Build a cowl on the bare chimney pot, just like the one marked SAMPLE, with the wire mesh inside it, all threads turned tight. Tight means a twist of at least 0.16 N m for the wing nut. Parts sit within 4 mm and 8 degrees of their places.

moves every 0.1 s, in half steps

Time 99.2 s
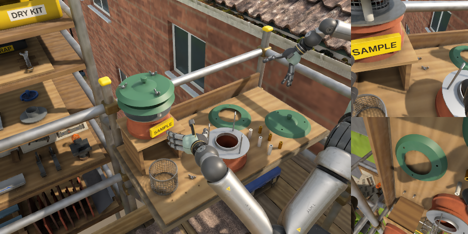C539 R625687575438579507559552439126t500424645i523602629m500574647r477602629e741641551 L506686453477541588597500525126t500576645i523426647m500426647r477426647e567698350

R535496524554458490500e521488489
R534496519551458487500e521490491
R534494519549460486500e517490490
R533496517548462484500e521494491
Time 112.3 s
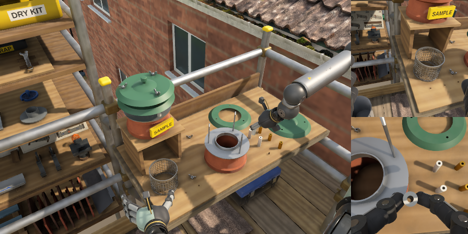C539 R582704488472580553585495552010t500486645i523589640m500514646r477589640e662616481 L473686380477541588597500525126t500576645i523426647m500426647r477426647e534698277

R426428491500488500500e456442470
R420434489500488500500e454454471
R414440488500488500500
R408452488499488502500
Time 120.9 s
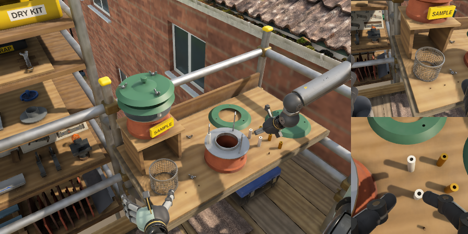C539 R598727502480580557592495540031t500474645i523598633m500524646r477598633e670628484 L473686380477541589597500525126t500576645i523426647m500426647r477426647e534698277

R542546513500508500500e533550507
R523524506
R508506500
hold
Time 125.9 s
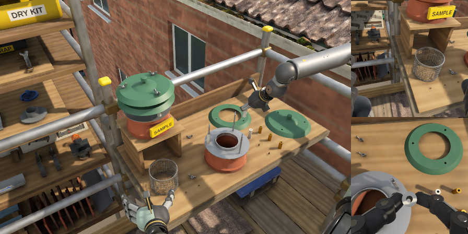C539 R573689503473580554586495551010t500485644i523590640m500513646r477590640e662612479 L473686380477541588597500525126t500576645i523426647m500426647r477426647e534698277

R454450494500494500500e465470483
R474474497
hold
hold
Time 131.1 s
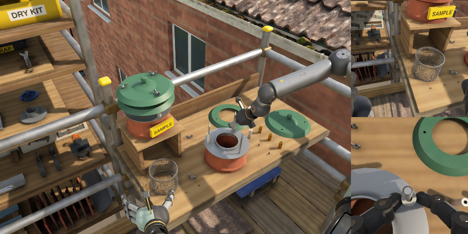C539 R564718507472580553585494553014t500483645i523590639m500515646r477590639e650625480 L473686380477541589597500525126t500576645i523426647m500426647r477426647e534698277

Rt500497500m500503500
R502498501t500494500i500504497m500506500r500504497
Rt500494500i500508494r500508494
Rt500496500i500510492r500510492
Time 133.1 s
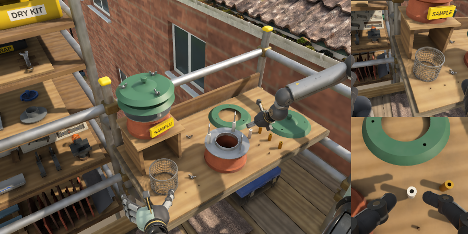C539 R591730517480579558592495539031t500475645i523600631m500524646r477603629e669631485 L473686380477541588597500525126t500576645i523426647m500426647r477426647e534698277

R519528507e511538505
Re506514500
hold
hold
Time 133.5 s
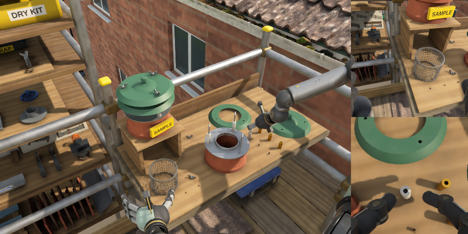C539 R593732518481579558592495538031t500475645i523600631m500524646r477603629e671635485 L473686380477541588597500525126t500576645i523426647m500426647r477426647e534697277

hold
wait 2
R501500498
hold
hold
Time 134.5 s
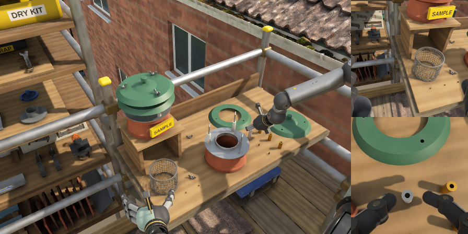C539 R591737520481579558593495538031t500475645i523600632m500524646r477603629e669637485 L473686380477541588597500525126t500576645i523426647m500426647r477426647e534698277

R496532509t500504499m500495499r500498502
R499528504t500501500i500503497m500499500r500499500
R502524501
R502514499t500504499i500502498m500495499r500499501
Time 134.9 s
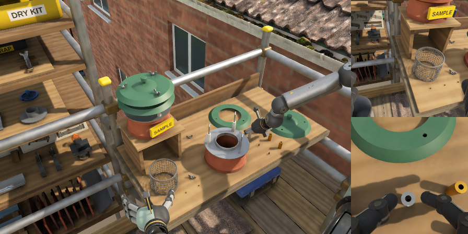C539 R591743521481579558593495538027t500476645i523599632m500522646r477601630e667641485 L473686380477541588597500525126t500576645i523426647m500426647r477426647e534698277

R502504501t500500501i500503497m500500501r500501499
Rt500501500m500498500
Rt500505499i500502499m500493498r500496503
Rt500502500i500504496m500498500r500501499
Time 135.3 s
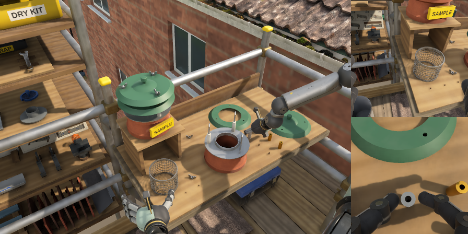C539 R590743521481579558592495538020t500479644i523599632m500517645r477600631e666641485 L473686380477541588597500525126t500576645i523426647m500426647r477426647e534698277

Rt500504501m500497501
Rt500503501m500498502
Rt500504500m500496500
Rt500505500m500495500
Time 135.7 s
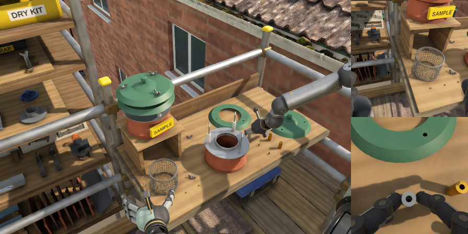C539 R590743521481579558592495538015t500482645i523602629m500515647r477602629e666641485 L473686380477541588597500525126t500576645i523426647m500426647r477426647e534698277

Rt500505500m500494500
Rt500503499i500500501m500495498r500500501
Rt500506497i500497503m500489495r500498502
Rt500510496i500494505m500483492r500494505
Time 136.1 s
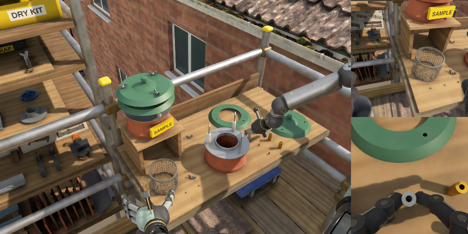C539 R590743521481579558593495538011t500484645i523601630m500513647r477602630e666641485 L473686380477541588597500525126t500576645i523426647m500426647r477426647e534698277

Rt500510496i500494505r500494505
Rt500511496i500494505r500494505
Ri500494505m500484493r500494505
Ri500493505r500493505
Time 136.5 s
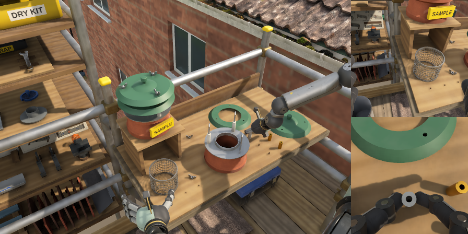C539 R590743521481579558593495538010t500484645i523595636m500513646r477595635e666641485 L473686380477541588597500525126t500576645i523426647m500426647r477426647e534698277

Ri500493505r500493504
R502494499i500493504r500493504
R503476497i500494504r500493504
R502456492i500495503r500493504
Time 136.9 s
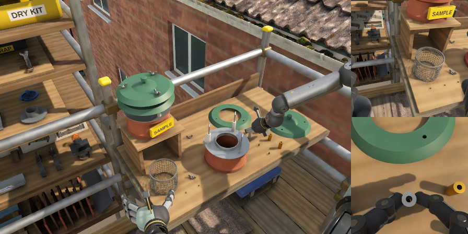C539 R591740521481579558592495538010t500484645i523586641m500513646r477586641e667640485 L473686380477541588597500525126t500576645i523426647m500426647r477426647e534698277

R501448473500496500500i500496502r500493504
R499448448500492500500i500498501r500493503
R498444429500490500500i500498501
R497436417500490500500i500498501e493462496
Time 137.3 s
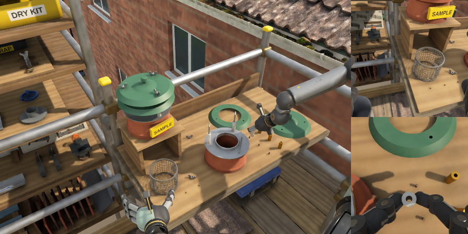C539 R590728509477579557590495543010t500485645i523583643m500513646r477578645e670635485 L473686380477541589597500525126t500576645i523426647m500426647r477426647e534698277

R497434410498488499500e487458494
R497436410498488499500e481460493
R497434410500488500500e475460491
R494434412500488500500e463442484
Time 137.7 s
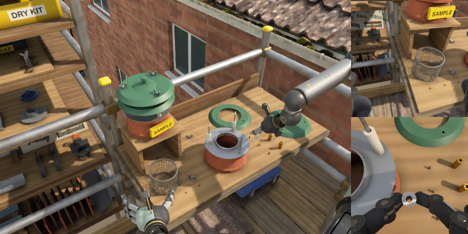C539 R589714490471579555586496551010t500485645i523581644m500513646r477578645e667626484 L473686380477541589597500525126t500576645i523426647m500426647r477426647e534698277

R492434413498488499500e453420473
R488432414499488498500e450406464
R480430418501486498500e450400454
R472428426500486500500e458408449
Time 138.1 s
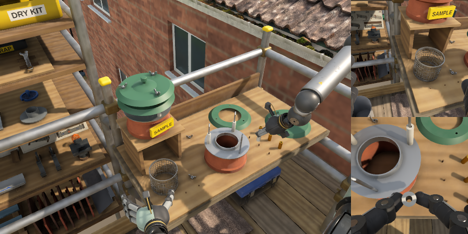C539 R585701474467579552581495558010t500485645i523581644m500513646r477578645e657607476 L473686380477541589597500525126t500576645i523426647m500426647r477426647e534698277

R457428445498486499500e471432455
R441430466498488499500
R441442482500490500500
R452456494500492500500
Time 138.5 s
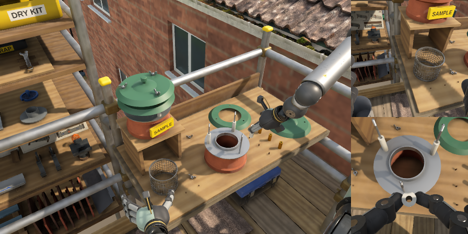C539 R572686465463579549575495566010t500485645i523581644m500513646r477578645e651595468 L473686380477541588597500525126t500576645i523426647m500426647r477426647e534698277

R474476497
R494492498499498502500
hold
hold
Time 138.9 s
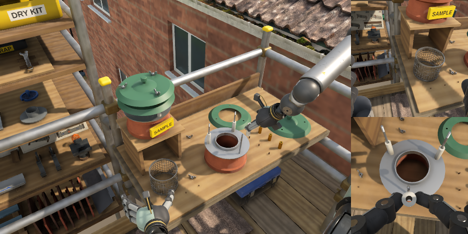C539 R570684465462579548574495567010t500485645i523581644m500513646r477578645e651594468 L473686380477541589597500525126t500576645i523426647m500426647r477426647e534698277

hold
hold
hold
R504500501
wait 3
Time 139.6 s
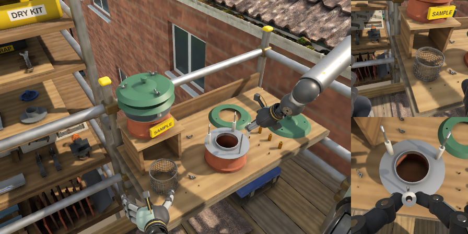C539 R570684465462579548574495567010t500485645i523581644m500513646r477578645e651595468 L473686380477541589597500525126t500576645i523426647m500426647r477426647e534698277

R502498501
R499500504
R496500507
R496500509
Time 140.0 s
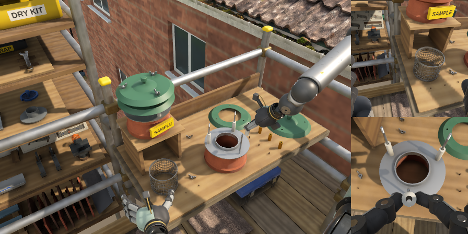C539 R569685466462579548574495567010t500485645i523581644m500513646r477578645e651595468 L473686380477541589597500525126t500576645i523426647m500426647r477426647e534698277

R496500509
R496500509
R496500509
R496500509
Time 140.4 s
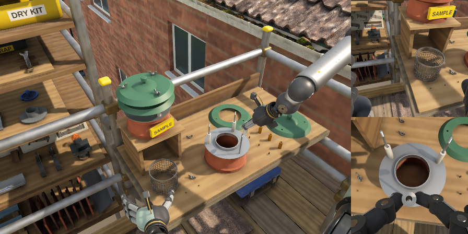C539 R567685468462579548574495567010t500485645i523581644m500513646r477578645e651596469 L473686380477541589597500525126t500576645i523426647m500426647r477426647e534698277

R496502507
R497504505
R497506505
R498508506
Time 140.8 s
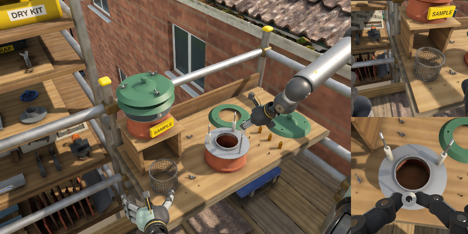C539 R566686470462579548574495567010t500485645i523581644m500513646r477578645e650597469 L473686380477541589597500525126t500576645i523426647m500426647r477426647e534698277

R501508502
R502508501
R502510499
R502506499498500499500
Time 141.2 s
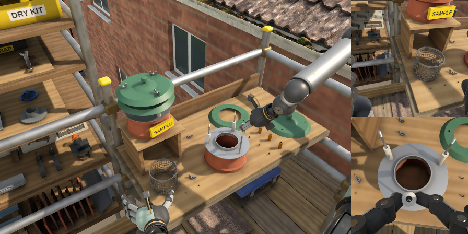C539 R566689470462579548574495567010t500485645i523581644m500513646r477578645e649598470 L473686380477541589597500525126t500576645i523426647m500426647r477426647e534698277

R504502499
hold
hold
R502520499
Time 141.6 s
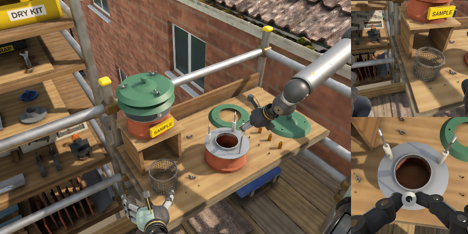C539 R566689470462579547574496567010t500485645i523581644m500513646r477578645e649599470 L473686380477541589597500525126t500576645i523426647m500426647r477426647e534698277

R502544499
R502558501e476528506
R504560501
R504556501
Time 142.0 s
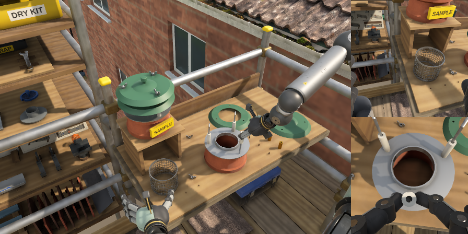C539 R566700470462579547574495567010t500485645i523581644m500513646r477578645e645604471 L473686380477541588597500525126t500576645i523426647m500426647r477426647e534698277

R504558499
R504558499
R504556499
R504546499
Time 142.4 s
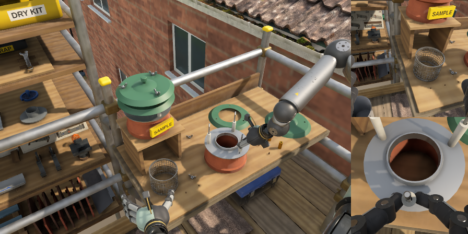C539 R566714470462579547574496567010t500484645i523581644m500513646r477578645e640612473 L473686380477541588597500525126t500576645i523426647m500426647r477426647e534698277

R504534501
R504518501
hold
R504498499
hold
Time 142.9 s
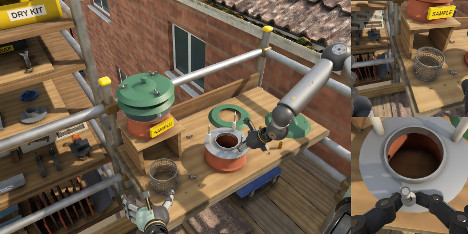C539 R566717470462579547574496567010t500484645i523581644m500513646r477578645e639616474 L473686380477541589597500525126t500576645i523426647m500426647r477426647e534698277

Rt500508497i500499500m500488495
Rt500503499m500496499
Rt500499500i500501500m500501500
Ri500501500
Rt500499500m500501500
hold
Rt500497500i500501499m500503500r500502499
Rt500493500i500508495m500507500r500509496
Ri500512492r500513493
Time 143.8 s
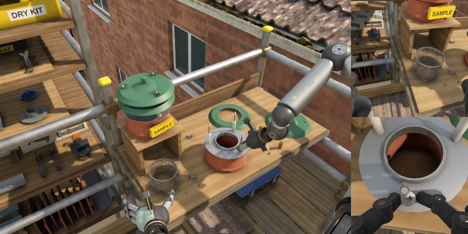C539 R566717470462579547574496567017t500481645i523582644m500516647r477578644e639616474 L473686380477541589597500525126t500576645i523426647m500426647r477426647e534698277

Rt500496500i500513491r500517490
Rt500499500i500513491r500515490
Ri500509493r500512492
Ri500506495r500507494
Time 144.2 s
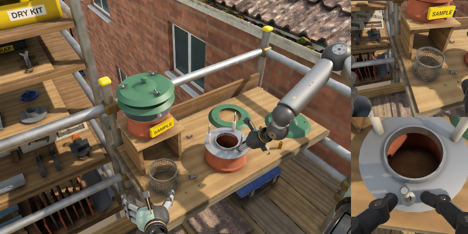C539 R566717470462579547574496567027t500476645i523598633m500521647r477597634e639616474 L473686380477541589597500525126t500576645i523426647m500426647r477426647e534698277

Ri500502498
Rr500502498
Ri500502498
Ri500503497
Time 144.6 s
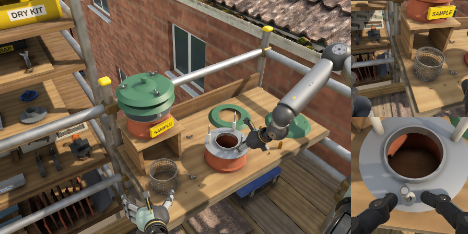C539 R566717470462579547574496567027t500476645i523598633m500521647r477600632e639616474 L473686380477541589597500525126t500576645i523426647m500426647r477426647e534698277

R505496497i500504496
R522484487i500504496r500504497
R544476483497500497500
R562492508491500494500r500502498e556486517
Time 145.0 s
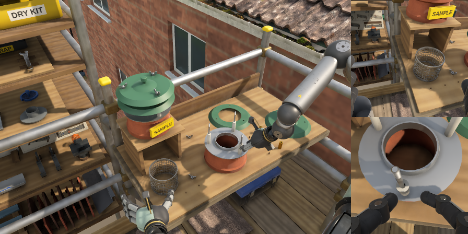C539 R572715468463581546574496567027t500476645i523597634m500521647r477602629e642613474 L473686380477541589597499525126t500576645i523426647m500426647r477426647e534698277

R573516538486500490500
R578532558485498488500e609536541
R580536567483498485500i500504496e616554539
R574536571483498485500e605550526
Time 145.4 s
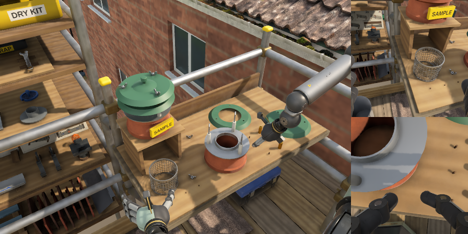C539 R588722480471589536573496568027t500476645i523597634m500521647r477603629e664619482 L473686381477541588597500525126t500576645i523426647m500426647r477426647e534698277

R565536575483498485500e591550516
R555536583481498485500e566546509
R546534591481500485500i500504497e538528504
R535532596483500485500e510518503
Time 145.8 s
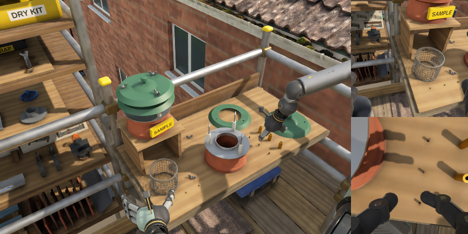C539 R600730498481596522572498569027t500476645i523598634m500521647r477603629e679627484 L473686380477541589597500525126t500576645i523426647m500426647r477426647e534698277

R528532598483498485500e488532505
R521530601483498485500i500504496
R517530602483498485500
R513528601485498486500i500504497
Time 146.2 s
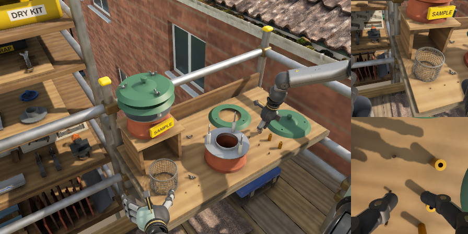C539 R604737520492599509571500571027t500476645i523599632m500521647r477603629e673633485 L473686380477541588597500525126t500576645i523426647m500426647r477426647e534698277

R512526594487500486500i500502498
R512522580489500489500i500504496
R510516563492500492500i500502498
R507506537497500495500
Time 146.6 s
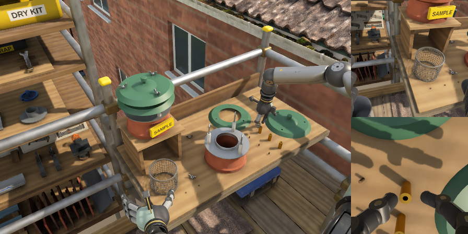C539 R606742535499600500571501571027t500476645i523603629m500521647r477603629e654639483 L473686381477541588597500525126t500576645i523426647m500426647r477426647e534698277

R503498513
hold
hold
R502498501500500500500
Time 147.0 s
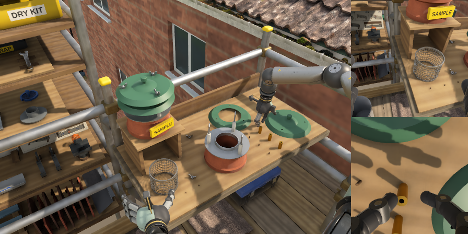C539 R606741536500600500571500571027t500476645i523603629m500521647r477603629e652640483 L473686380477541589597500525126t500576645i523426647m500426647r477426647e534698277

hold
Rt500499500i500499501m500502500r500499501
Rt500489503i500494505m500512503r500494505
Rt500470505i500484512m500530505r500484512
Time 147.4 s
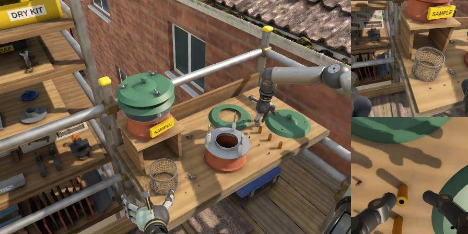C539 R606741536500600500571500571032t500474646i523602630m500524648r477601630e651640483 L473686380477541588597500525126t500576645i523426647m500426647r477426647e534698277

Rt500456501i500476515m500539501r500478514
Rt500458497i500477513m500537497r500477512
Rt500471495m500526496
Rm500515496r500492503
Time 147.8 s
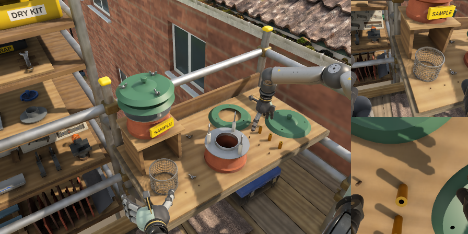C539 R606741536500600500571500571123t500429647i523576646m500570648r477575645e651640483 L473686380477541588597500525126t500576645i523426647m500426647r477426647e534698277

Rt500492497m500507498
Rt500496498r500499501
Rt500498499 B502500500
B508501500
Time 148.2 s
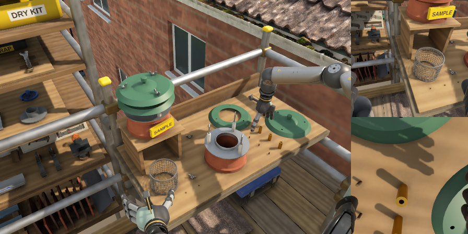C539 R606741536500600500571500571126t500425645i523575646m500574647r477574646e651640483 L473686380477541589597500525126t500576645i523426647m500426647r477426647e534698277

B519502500
B531503500
B540503500
B546504500
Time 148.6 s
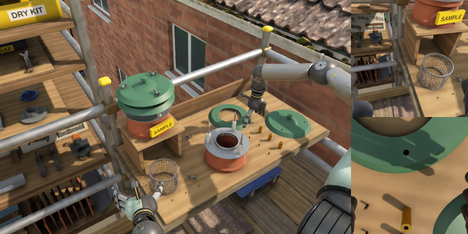C539 R595742546500600500570500571126t500424645i523575646m500574647r477574647e641641490 L462686391477541588597500525126t500576645i523426647m500426647r477426647e525698285

R503498497 B551505499
B551505499
B548505500
B543504501
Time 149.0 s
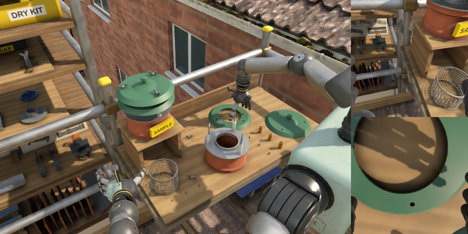C539 R581741559500600500571500571126t500424645i523575646m500574647r477574647e627640505 L448686404477541588597500525126t500576645i523426647m500426647r477426647e509698300

B536503501
B527502500
B516501499
hold
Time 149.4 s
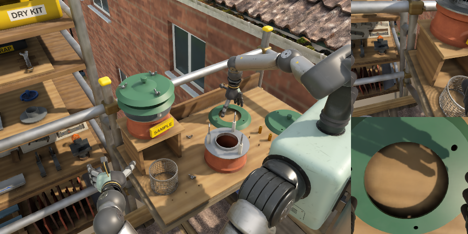C539 R571742568500600500571500571126t500424645i523575646m500574647r477574647e618640514 L438686412478541588597499525126t500576645i523426647m500426647r477426647e500698308

hold
hold
hold
hold
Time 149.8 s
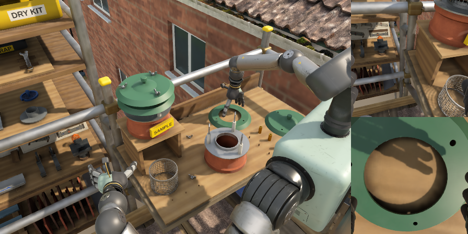C539 R572741567500600500571500571126t500424645i523575646m500574647r477574647e618640514 L439686411477541589597500525126t500576645i523426647m500426647r477426647e500698308

hold
hold
hold
hold
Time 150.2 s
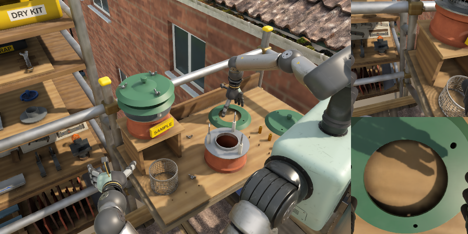C539 R572741567500600500571500571126t500424645i523575646m500574647r477574647e617640514 L439686412477541589597500525126t500576645i523426647m500426647r477426647e500698308

hold
Rt500503500i500497500m500497500r500497500
R500500500t500506500i500494500m500494500r500494500
Rt500509500i500491500m500491500r500491500
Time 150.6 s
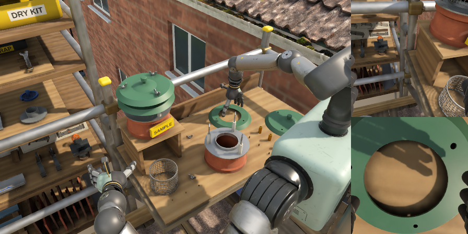C539 R571741568500600500571500571123t500428645i523570647m500569647r477569647e617640514 L439686412477541589597500525126t500576645i523426647m500426647r477426647e500698308

R501498498t500510500i500490500m500490500r500490500
R501498498t500510500i500489500m500490500r500490500
R500498500t500508500i500489500m500490500r500490500
R500498500t500507500i500489500m500489500r500489500
